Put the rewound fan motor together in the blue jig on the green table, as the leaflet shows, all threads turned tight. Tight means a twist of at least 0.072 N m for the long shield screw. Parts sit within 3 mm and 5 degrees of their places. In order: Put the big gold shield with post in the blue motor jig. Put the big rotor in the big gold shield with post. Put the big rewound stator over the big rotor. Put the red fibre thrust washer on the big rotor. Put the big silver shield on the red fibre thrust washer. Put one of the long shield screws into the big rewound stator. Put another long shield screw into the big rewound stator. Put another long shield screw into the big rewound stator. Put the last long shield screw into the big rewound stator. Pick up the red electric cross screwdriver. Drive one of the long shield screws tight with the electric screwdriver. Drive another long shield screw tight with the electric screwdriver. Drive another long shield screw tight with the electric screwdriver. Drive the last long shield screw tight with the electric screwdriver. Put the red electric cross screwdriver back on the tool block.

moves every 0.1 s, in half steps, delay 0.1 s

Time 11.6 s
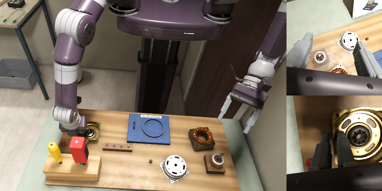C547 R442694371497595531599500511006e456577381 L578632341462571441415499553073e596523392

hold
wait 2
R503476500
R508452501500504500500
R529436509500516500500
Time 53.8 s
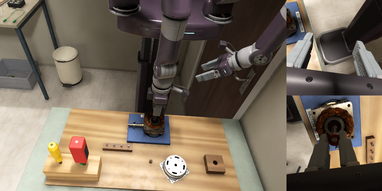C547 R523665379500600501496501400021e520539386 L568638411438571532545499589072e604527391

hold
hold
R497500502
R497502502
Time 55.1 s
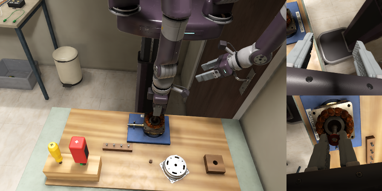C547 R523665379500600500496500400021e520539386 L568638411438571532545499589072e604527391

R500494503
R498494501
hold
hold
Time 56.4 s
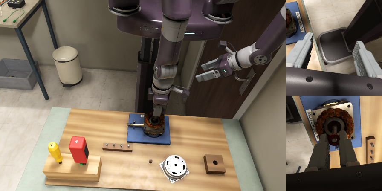C547 R523666379499600501496501400021e520539386 L568638411438571532545499589072e604527391

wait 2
R497500502
R497504502
R500508503
R500510503
R498510501
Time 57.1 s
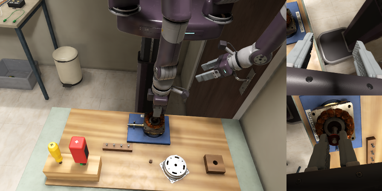C547 R523667379499600501496501400021e520540386 L568638411438571532545499589072e604527391

R498508501
R497508502
R498510501
R498510501
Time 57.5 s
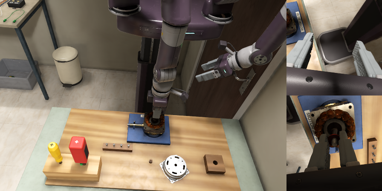C547 R523670379499600501496501400021e521542385 L568638411438571532545499589072e604527391

R498510504
R500508503
R498508501
R497510502
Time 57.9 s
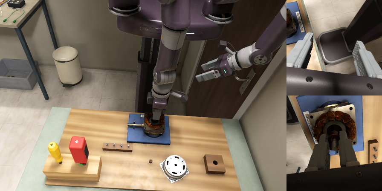C547 R523672379499600501496501400021e521545385 L568638411438571532545499589072e604527391

R498510501
R500510503
R498510504
R498508501
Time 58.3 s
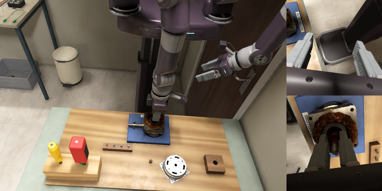C547 R523675379499600501496501400021e521547385 L568638411438571532545499589072e604527391

R498508501
R497510502
R498510501
R498508501
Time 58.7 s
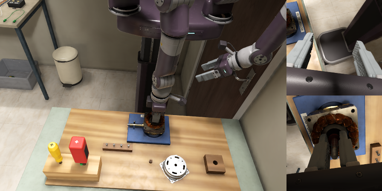C547 R523677379499600501496501400021e521550384 L568638411438571532545499589072e604527391

Re488508518
Re488504518
hold
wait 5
R498498504500500500510
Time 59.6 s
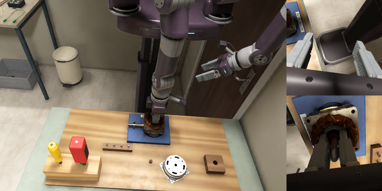C547 R523678379499600501496501400021e521551384 L568638411438571532545499589072e604527391

R498498504500500500504
R498486501 L494504492500496500500
R498464501 L487516475500486500500
R498440501 L478530452500476500504
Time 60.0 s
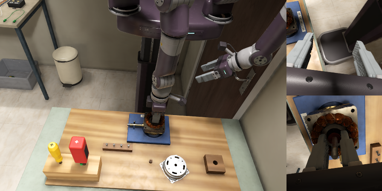C547 R523676379499600501496501400025e521550384 L567639409437571531543499590072e604527390

R498422501 L473540431498466501500
R494426502499500496500 L473540431498466501503
R487446502500500490500 L479532446497472500500
R482462503502500486500 L483524458497478500500
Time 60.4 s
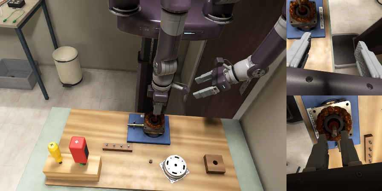C547 R523662379500600500496500400025e519536388 L563646397432571518524499597079e603536386

R481464508500500483500 L484520463497480500500
R479464505499500484500 L482522461500478500503
R466472504500500476500 L480530448500474500500
R452478504501500463500 L477538433497468500500
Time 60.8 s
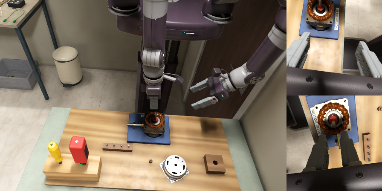C547 R518653379514599499496500400025e506531399 L559653386430571506506498600082e600541383

R442482504498500452500 L472544422497462500503
R435486504498498448500 L470548416497458500500
R435492504496498449500 L471550413497456500503
R443502506497500453500 L471550410498456501500
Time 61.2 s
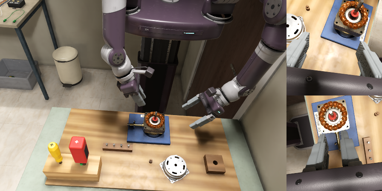C547 R506650379549587498496500400025e484535409 L553664368431571486478499598088e594551380

R459516507499500467500e430546473 L473552409498456501500
R477528506502500482500 L476552410497454500500
R491528504501500492500 L478550413497456500505
L479546417497458500500
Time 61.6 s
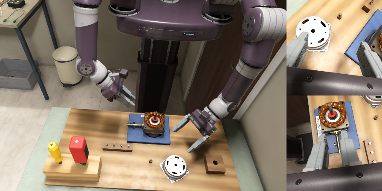C547 R498654379567574497495500400025e469545405 L548676348439571464448499586093e584564377

R502502506 L482538432497462500500
L487528450497472500500
L492516471499484498500
L496506488500492500500
